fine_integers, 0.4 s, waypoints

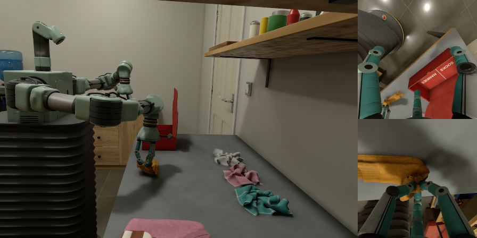R 488 -171 58, -9 -15 -99, -44 -88 17, 7, tips 0 -9 148, 9 8 148, -11 7 147. L 338 331 199, 0 0 -100, 26 97 0, 142, tips 0 82 147, 71 -41 147, -71 -41 147. Base. Camera 526 -1142 443, 9 98 -20, 100 -9 4
48837,-17150,5846,28956,-6860,-761,718,0,-942,14772,927,782,14846,-1118,705,14741,33794,33091,19877,-4107,-31129,-9,14210,0,8199,14658,7108,-4103,14654,-7108,-4102,14654,0,0,0

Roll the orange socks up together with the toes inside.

49505,-15662,6297,26420,-4765,-1012,29,0,315,14138,-611,-303,13869,241,-150,13930,33731,33049,19909,-4124,-31122,32,14210,0,8202,14656,7110,-4105,14653,-7110,-4104,14652,-7,32,3
